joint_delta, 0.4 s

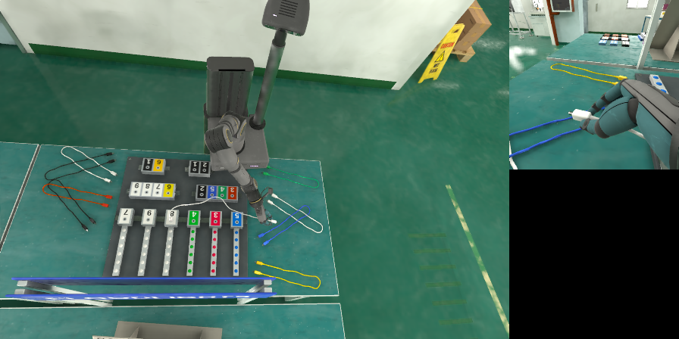R joints 32 45 41 134 -5 -37 24, 459 160 61, 16 67 -73, 96 -27 -3, 2, tips 13 29 104, 13 50 105, 6 37 56. Torso joints 585. Base. Camera 835 -176 1366, -44 20 -88, 14 98 15

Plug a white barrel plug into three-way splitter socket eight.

R461187490535757808529498t501511496i502489497m500500497 B500500500
